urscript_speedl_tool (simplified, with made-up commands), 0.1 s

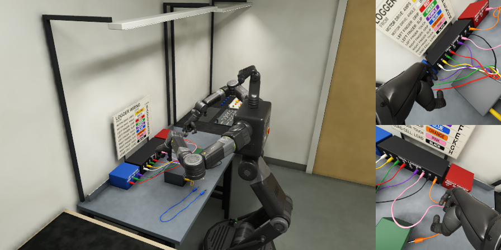R 12 978 1906, 11 92 -38, -89 26 38, 16, tips 17 25 106, 17 69 108, 6 43 74, -10 40 66, -21 39 60. L -142 948 1522, 0 100 0, 73 0 -68, 17, tips 16 -25 106, 17 -69 107, 6 -44 75, -10 -40 66, -22 -39 60. Base. Camera 1947, 0 43 90, 100 1 0

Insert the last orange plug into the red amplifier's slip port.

right: speedl(in_tool([-0.066, -0.154, 0.155, -0.19, -0.21, -1.17]), a=5)
right: rq_move(211)
right: set_thumb([0.000, 0.000, 0.000])
right: set_index([0.000, 0.000, 0.000])
right: set_middle([0.000, 0.000, 0.000])
right: set_ring([0.000, 0.000, 0.000])
right: set_little([0.000, 0.000, 0.000])
left: speedl(in_tool([0.000, 0.000, 0.000, 0.00, 0.00, 0.00]), a=5)
left: rq_move(211)
left: set_thumb([0.000, 0.000, 0.000])
left: set_index([0.000, 0.000, 0.000])
left: set_middle([0.000, 0.000, 0.000])
left: set_ring([0.000, 0.000, 0.000])
left: set_little([0.000, 0.000, 0.000])
set_base([0.000, 0.000, 0.00])
